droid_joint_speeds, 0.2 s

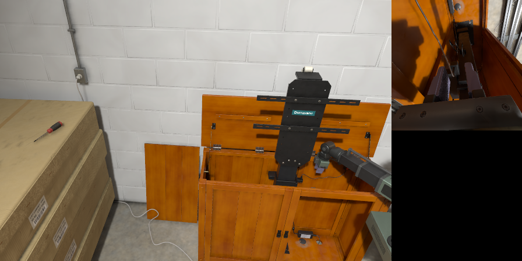R joints -37 102 102 2 -86 -53, 540 375 833, 4 7 -100, -100 0 -4, 30. Torso joints 546. Base. Camera -989 1006 2097, 83 9 -55, 11 -99 0

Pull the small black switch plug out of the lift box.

[-0.16, 0.085, 0.085, 0.05, 0.02, 0.03, 0.68, 0.005, 0.000, 0.000, 0.00]
